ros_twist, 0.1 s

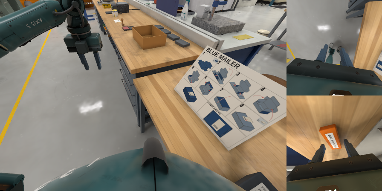R 545 -553 32, 43 24 -87, -63 77 -10, 60. L 510 243 262, -1 0 -100, 18 -98 0, 40. Base. Head 4 47. Camera 109 6 530, 68 5 -73, 7 -100 0

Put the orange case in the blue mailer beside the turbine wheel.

right_twist: {linear: {x: 0.001, y: -0.001, z: -0.020}, angular: {x: 0.00, y: 0.00, z: 0.00}}
right_gripper: {position: 0.060}
left_twist: {linear: {x: 0.000, y: 0.000, z: 0.000}, angular: {x: 0.00, y: 0.00, z: 0.00}}
left_gripper: {position: 0.040}
cmd_vel: {linear: {x: 0.000, y: 0.000}, angular: {z: 0.00}}
head: {pan: 0.00, tilt: 0.00}
